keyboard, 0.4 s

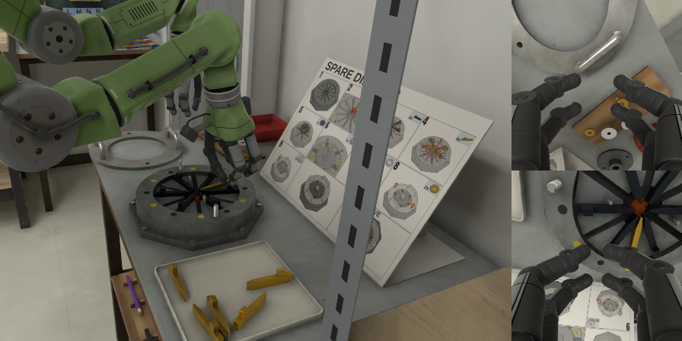R -17 377 747, 15 97 16, -69 -1 72, 12, tips 19 -13 146, 18 14 147, -18 13 146, -18 -13 146. L -155 363 1060, 0 100 0, 23 0 97, 34, tips 18 25 147, 18 -25 147, -18 -25 147, -18 25 147. Base. Camera 472, 3 44 90, 100 -6 0

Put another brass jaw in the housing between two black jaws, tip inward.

R> d12 f4 s91 q4 thumb -1 0 0 L> x1
